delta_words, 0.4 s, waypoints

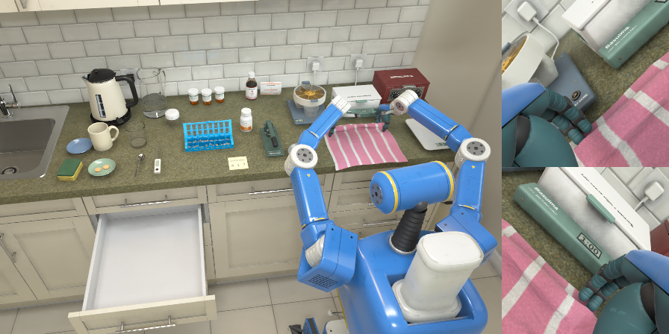R 581 1055 1459, 0 100 3, -14 -3 99, 47, tips 15 18 124, 21 81 124, 5 78 125. L 339 1056 1423, 0 100 2, 15 2 -99, 47, tips 15 -18 124, 21 -82 124, 4 -78 125. Base. Camera 1364, 0 67 75, 100 0 0

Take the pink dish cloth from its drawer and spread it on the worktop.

R left 2 down 5 away 10 tipaway 0 close 24t502521496i500488499m500493498 L down 5 away 11 tipaway 0 close 25t502478495i500513499m500507499 B500500500
